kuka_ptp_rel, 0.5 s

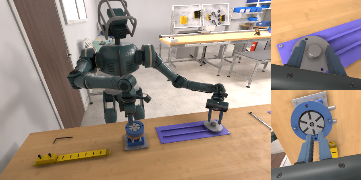R joints 88 3 -81 63 -96 97 -31, 531 23 149, 1 0 -100, 100 0 1, 12. L joints 10 44 24 74 -95 76 -64, 500 506 53, 68 -47 -56, -57 -82 -1, 42. Torso joints 403. Base. Camera 1036 -2 604, -87 10 -48, 13 99 -4

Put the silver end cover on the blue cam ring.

R: PTP_REL {A1 -0.99, A2 17.92, A3 0.57, A4 10.79, A5 0.56, A6 0.22, A7 -7.21}
R: GRIP(19.9)
L: PTP_REL {A1 0.11, A2 -0.68, A3 -0.70, A4 -1.34, A5 0.00, A6 -0.94, A7 -1.53}
L: GRIP(1.8)
